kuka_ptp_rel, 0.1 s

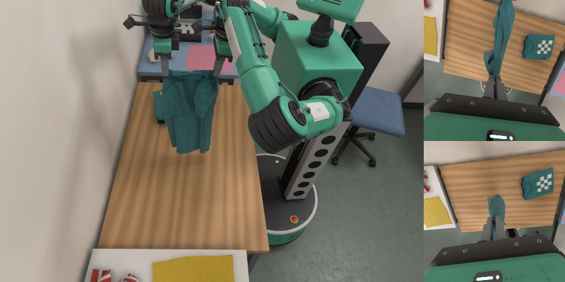R joints 121 -5 -92 57 -62 101 65, 587 130 465, 1 1 -100, -1 -100 -1, 7. L joints 125 38 -83 117 119 -102 82, 425 129 457, 16 2 -99, -1 -100 -2, 4. Torso joints 627. Base. Camera 537 876 999, -10 -64 -76, -99 9 5

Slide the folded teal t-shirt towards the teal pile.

R: GRIP(7.1)
L: PTP_REL {A1 -0.03, A2 -0.02, A3 -0.01, A4 -0.05, A5 -0.04, A6 -0.01, A7 -0.03}
L: GRIP(0.0)
